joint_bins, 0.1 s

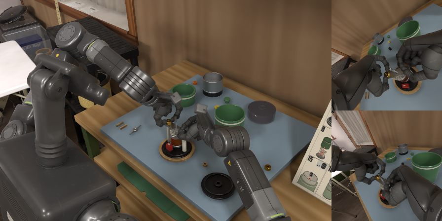R joints 85 52 -60 121 -80 47 -125, 432 -19 105, -37 73 -57, 89 46 1, 0, tips 19 40 105, 19 53 105, 7 44 65, -10 42 59, -22 40 53. L joints 135 21 -93 117 87 -98 111, 435 34 109, 0 0 -100, -95 -30 0, 1, tips 11 -36 107, 26 -59 109, 7 -44 70, -10 -41 63, -21 -40 56. Torso joints 150. Base. Camera -84 -587 745, 52 62 -59, 74 -67 -6

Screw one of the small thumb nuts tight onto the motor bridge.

128 128 128 128 128 128 128 1 128 128 128 128 128 128 128 128 128 128 128 128 128 128 128 128 128 128 128 128 128 128 0 125 132 129 131 124 129 128 128 128 128 128 128 128 128 128 128 128 128 128
